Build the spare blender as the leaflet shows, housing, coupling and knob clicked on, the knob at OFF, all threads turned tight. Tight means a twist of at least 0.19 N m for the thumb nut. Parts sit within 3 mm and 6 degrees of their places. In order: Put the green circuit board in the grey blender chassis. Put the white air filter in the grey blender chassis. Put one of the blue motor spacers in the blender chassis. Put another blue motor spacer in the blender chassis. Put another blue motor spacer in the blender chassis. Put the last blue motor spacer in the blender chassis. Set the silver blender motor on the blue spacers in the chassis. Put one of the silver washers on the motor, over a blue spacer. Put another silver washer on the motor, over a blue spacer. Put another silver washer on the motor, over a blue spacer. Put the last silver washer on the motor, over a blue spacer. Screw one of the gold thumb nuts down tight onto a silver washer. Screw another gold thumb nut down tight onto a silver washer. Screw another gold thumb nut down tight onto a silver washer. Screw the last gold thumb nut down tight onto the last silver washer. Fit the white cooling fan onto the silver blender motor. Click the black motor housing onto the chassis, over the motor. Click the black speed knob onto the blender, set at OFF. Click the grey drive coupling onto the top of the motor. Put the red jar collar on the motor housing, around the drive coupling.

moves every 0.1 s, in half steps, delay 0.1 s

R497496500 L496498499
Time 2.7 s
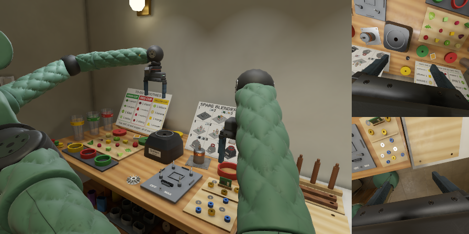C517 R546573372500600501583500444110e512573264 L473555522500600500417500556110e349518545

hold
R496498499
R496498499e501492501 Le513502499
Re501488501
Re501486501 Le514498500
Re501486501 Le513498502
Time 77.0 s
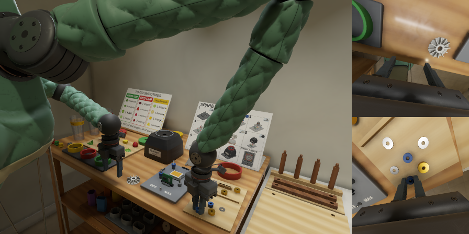C517 R523630397500600500562500422018e555458361 L436624442501600500584499446074e343551525

R496466502
R496450524e484448548
R495442549e479442571
R493450575e482454589 L497498499
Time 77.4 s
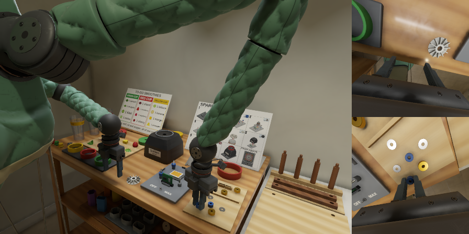C517 R523625399500600500562500422018e552452364 L436624442500600500584499446074e343551525

R493468595e488474597
R493478604e487486605
R494478606e481482610
R492476605e473478616
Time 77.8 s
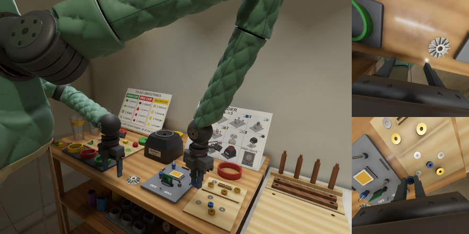C517 R522617418500600499562499422018e549444381 L436624442500600500584499446074e343551525

R492474605e462474626
R492476596e467482604
R493482584e486502561
R494496559e500520536
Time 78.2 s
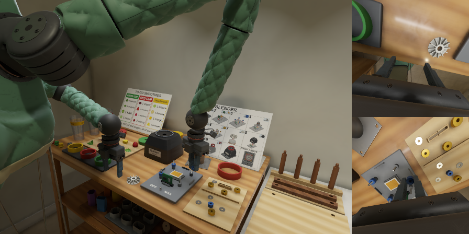C517 R521613440500600499562499422018e543439402 L436624442500600500584499446074e343551525

R496508542
R498514519
R498514505
hold
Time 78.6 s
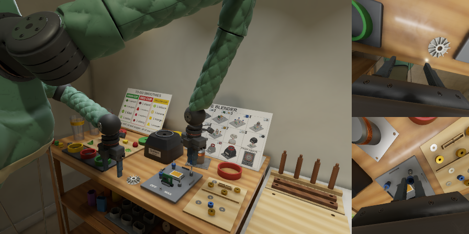C517 R521614450500600500562500422018e543442406 L436624442500600500584499446074e343551525

hold
hold
hold
R496498497
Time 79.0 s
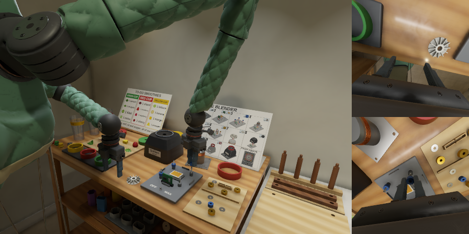C517 R521615450500600500562500422018e544443406 L436624442501600500584499446074e343551525

hold
hold
hold
hold
R496500496
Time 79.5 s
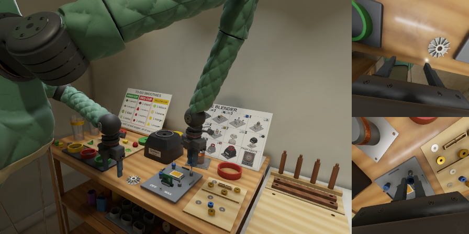C517 R521615450500600500562500422018e544444406 L436624442500600500584499446074e343551525

R496504496
R496508497
R496508497
R498510496
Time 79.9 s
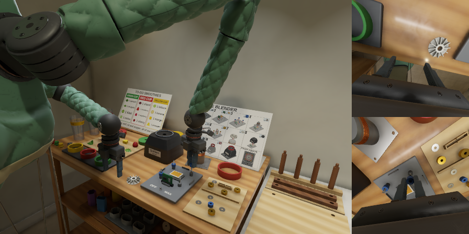C517 R521617450500600500562500422018e545445406 L436624442501600500584499446074e343551525

R498510496
R496510497
R496508497
R496508497
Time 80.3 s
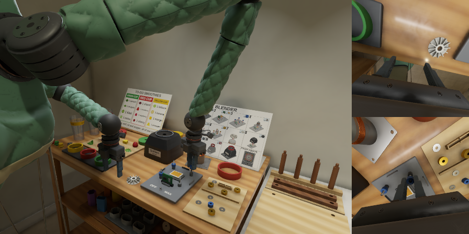C517 R521620450500600500562500422018e546448406 L436624442500600500584499446074e343551525

R496508497
R496508497e500516522
R496508497e500516522
R496508497e501516520
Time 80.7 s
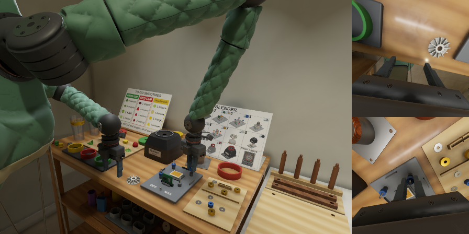C517 R521622450500600500562500422018e547451406 L436624442500600500584499446074e343551525

R498510496e501518520
R498508496e499516521
R496506497e500514518
Re499510516
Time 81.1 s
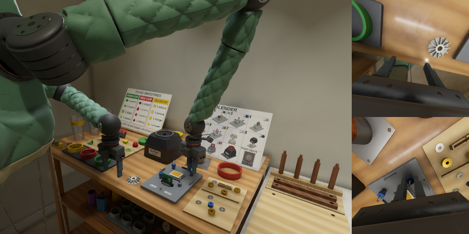C517 R521624450500600500562500422018e548453407 L436624442500600500584499446074e343551525

R496498497
hold
hold
R496498497500500500510
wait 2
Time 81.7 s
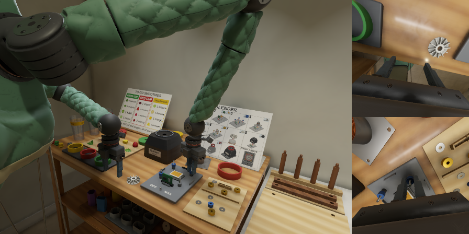C517 R521625450500600500562500422018e548454407 L436624442501600500584499446074e343551525

hold
R496494497
R496484497
R498470496e486476516
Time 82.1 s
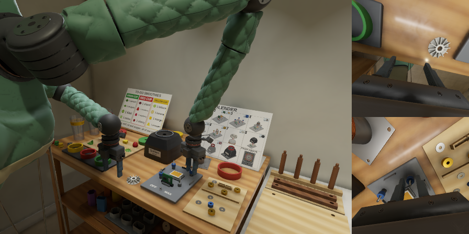C517 R521625450500600500562500422028e548454407 L436624442500600500584499446074e343551525

R499446494502498499500e475450512
R500430482500496500500
R507430456500488500500
R517446427499480498504e475440477
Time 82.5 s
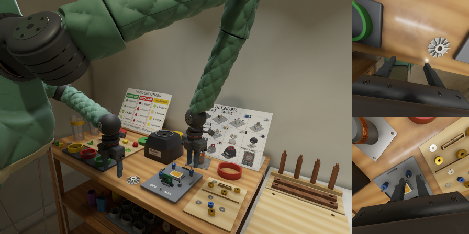C517 R522613448500600500564500423028e544443405 L436624442500600500584499446074e343551525

R524472405499476498500e487460473
R529490396500474500500
R530498394498472501500
R527500397497474499500
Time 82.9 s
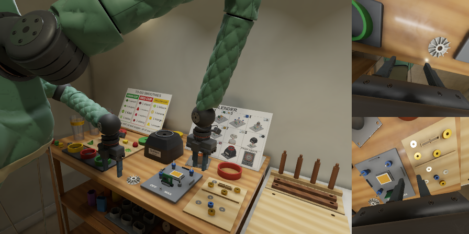C517 R527608428500600501577501436032e541433394 L436624442501600500584499446074e343551525

R525504403499474498500
R522514409499476498500
R516530429499482498500
R510546453500488500500
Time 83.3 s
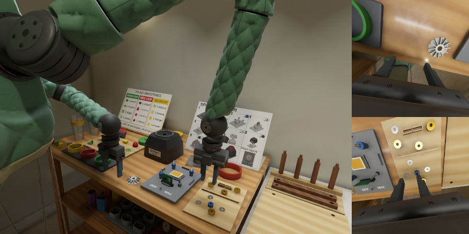C517 R533611409500600500587500451032e543432382 L436624442501600500584499446074e343551525

R506550472e530560498
R503542487499498498500e525554505
R498528496e518540509
R495514498e512526510
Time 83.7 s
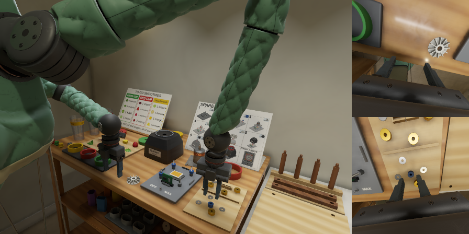C517 R535621405500600500589500455032e548443375 L436624442500600500584499446074e343551525

R496504497500500500500e506514517
Re503508519
hold
hold
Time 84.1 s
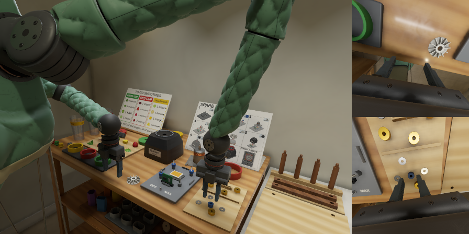C517 R535623405500600500589500455032e550446374 L436624442501600500584499446074e343551525

hold
hold
hold
hold
hold
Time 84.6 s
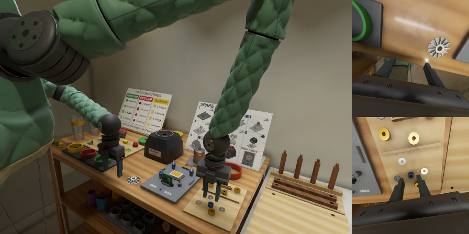C517 R535623405500600500589500455032e550446374 L436624442500600500584499446074e343551525

R497496499
hold
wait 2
R496496497500486500500
R497496495500468500500
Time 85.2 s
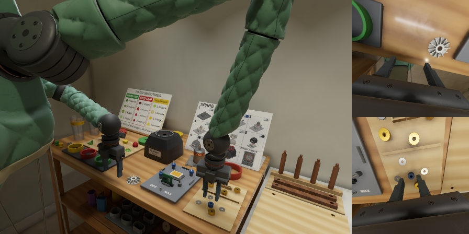C517 R535622405500600500589500455032e550446374 L436624442500600500584499446074e343551525

R497496495500444500500
R496496497500422500500
R498496496499410498500
R498498496500410500500
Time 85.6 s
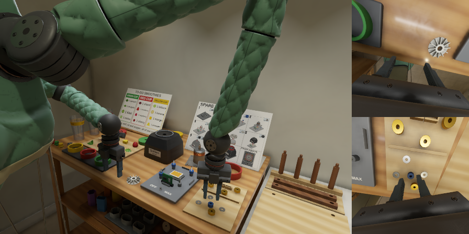C517 R535622405500600500600500491032e548443382 L436624442500600500584499446074e343551525

R498500496500424500500
R498506496500442500500
R497520495500466500500
R497532495
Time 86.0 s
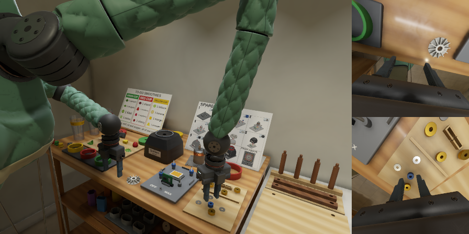C517 R535623405500600500589500545032e547443391 L436624442501600500584499446074e343551525

R498530496
R499522498502502499480
hold
hold
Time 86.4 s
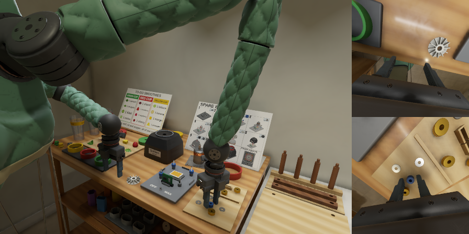C517 R535630404500600500587500550031e550450391 L436624442500600500584499446074e343551525

R497496499499500498500
hold
hold
hold
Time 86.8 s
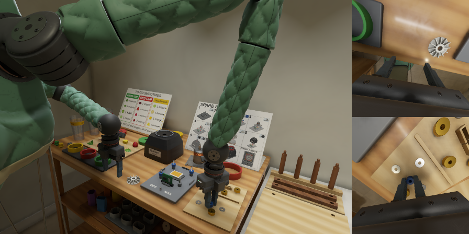C517 R535630404500600500587500549019e550451391 L436624442501600500584499446074e343551525

hold
R498484496
R496468500
R482452513500498500500
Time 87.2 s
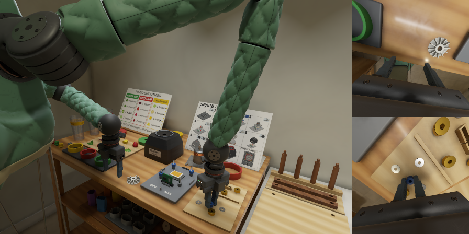C517 R535630404500600500587500549019e550450390 L436624442500600500584499446074e343551525

R465442529500496500500
R443450548500494500500e467462577
R432462561500492500500
R426470566500490500500
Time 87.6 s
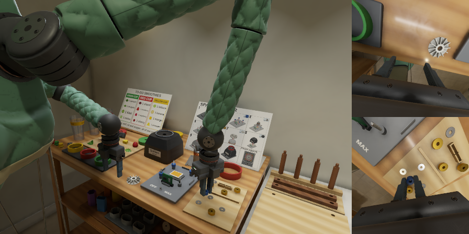C517 R529620410500600500586500552019e544440397 L436624442501600500584499446074e343551525

R427472565500490500500
R435472557501492502500
R442476549501492502500
R453488537e482504549
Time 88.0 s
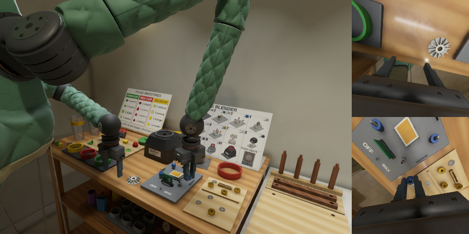C517 R515614424501600500582500557019e538436412 L436624442500600500584499446074e343551525

R466502526500496500500e500520527
R482510513
R495512503
R499508498
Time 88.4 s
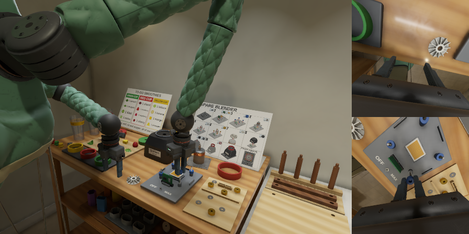C517 R507614430500600499580500560019e538438415 L436624442501600500584499446074e343551525

hold
hold
hold
hold
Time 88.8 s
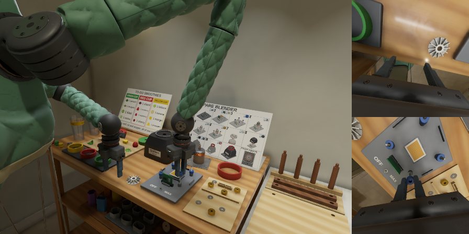C517 R507616430500600500580500560019e539439415 L436624442500600500584499446074e343551525

hold
hold
hold
R498498496
R500502496
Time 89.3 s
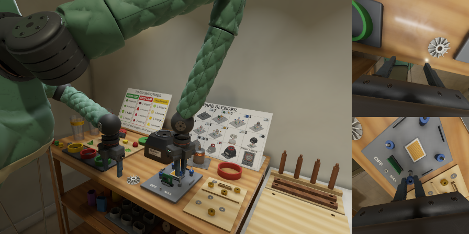C517 R507616430500600500580500560019e539439415 L436624442500600500584499446074e343551525

R500506496
R498508496
R498508496502500499500
R496508497
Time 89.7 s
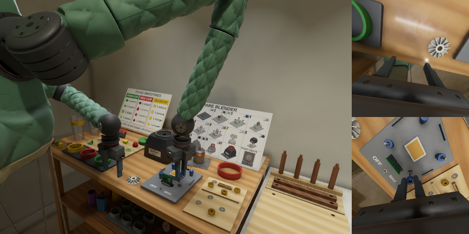C517 R508617430500600500580500560019e540441415 L436624442501600500584499446074e343551525

R498508496
R498510496
R498508496
R498508496
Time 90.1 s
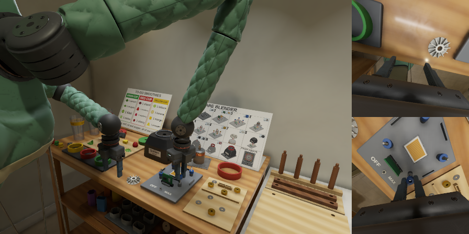C517 R508620430500600501580500560019e542444413 L436624442501600500584499446074e343551525

R498510496
R498510496
R498510496
R499508498
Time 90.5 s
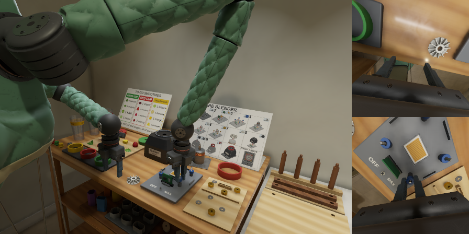C517 R508622430500600500580500560019e544447412 L436624442501600500584499446074e343551525

R499508498
R498508496
R498504496
hold
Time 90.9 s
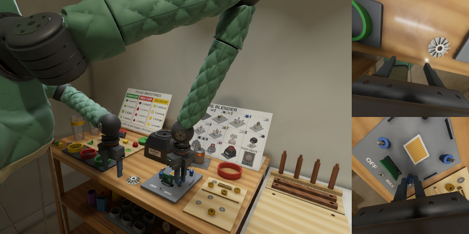C517 R508624430500600500580500560019e545450412 L436624442501600500584499446074e343551525

hold
R498498496500500500510
hold
hold
hold
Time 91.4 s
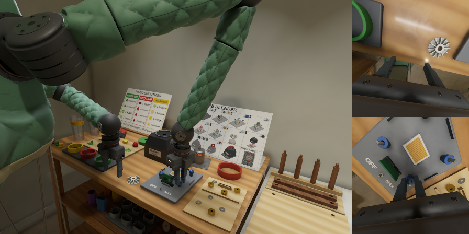C517 R508625430500600500580500560028e545451412 L436624442501600500584499446074e343551525

R497494499
R497486499
R497472499
R498448501500502500500
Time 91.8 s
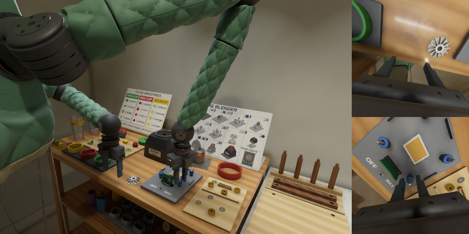C517 R508623430500600500580500560029e545450412 L436624442500600500584499446074e343551525

R503428510500506500500e454424520
R513424536500518500500e448420521
R526436561499530498540e449434532
R536456578499538498540e453458550
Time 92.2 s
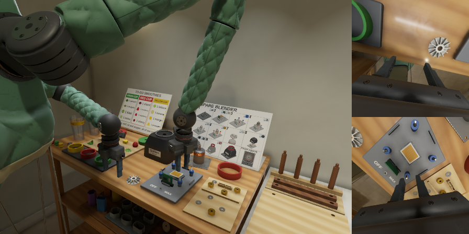C517 R510610435500600500585500552029e538435412 L436624442501600500584499446074e343551525

R539472588500544500540e470480544
R542478593500546500528e505510502
R541480591500546500500e546542448
R540476590501546502500e566566422
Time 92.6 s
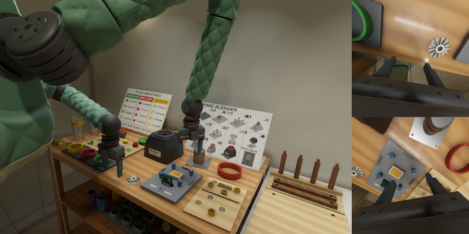C517 R519604454501600500597500523078e533430414 L436624442501600500584499446074e343551525

R539478583503546501500e550562453
R539478583502544499500e523542502
R535478588499542498500e508532530
R527480576500536500500e504528531
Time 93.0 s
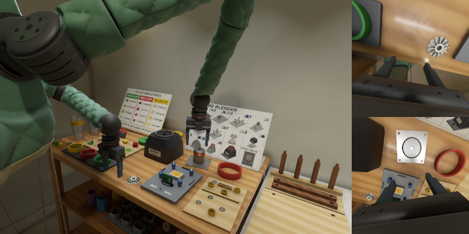C517 R528600473500600500600500490078e542438404 L436624442500600500584500446074e343551525

R525484564502530499500
R520492546502524499500
R516502532502518499500
R507510514500510500500
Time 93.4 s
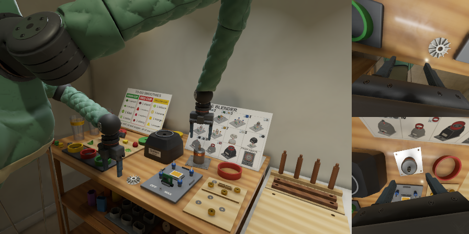C517 R533598486500600500595500470078e541440409 L436624442501600500584499446074e343551525

R503508505
R497504499
hold
hold
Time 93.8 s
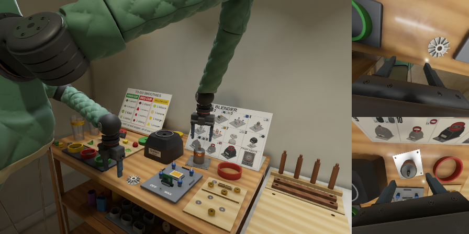C517 R535601487500600500594500467078e542442412 L436624442500600500584499446074e343551525

hold
hold
hold
hold
R495510503
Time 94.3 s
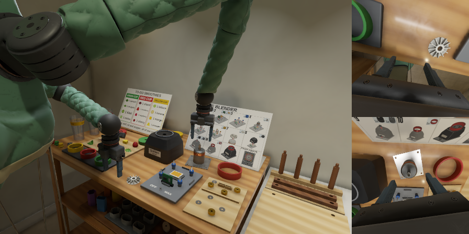C517 R535601487500600500595500467078e541442412 L436624442501600500584499446074e343551525

R491526504
R493538504
R496544500e503540541
R497548499502500499500
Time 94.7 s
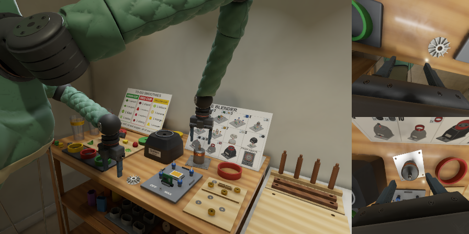C517 R534606488500600500595500467078e542446416 L436624442501600500584499446074e343551525

R496548497
R496546497
R496542497
R496532497
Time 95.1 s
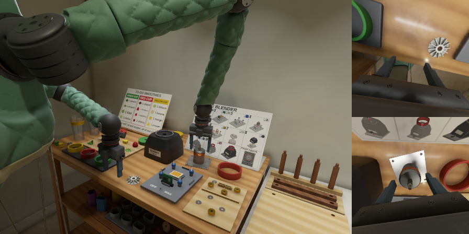C517 R534617488500600500595500467078e541452423 L436624442500600500584499446074e343551525

R496522497
R497508499
hold
hold
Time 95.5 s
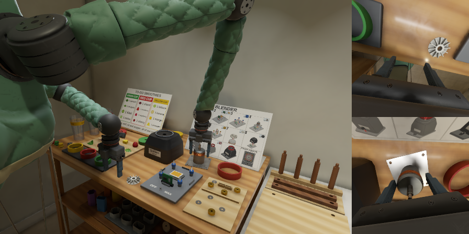C517 R534622488500600500595500467078e541456426 L436624442500600500584499446074e343551525

R496496497500500500469
hold
hold
hold
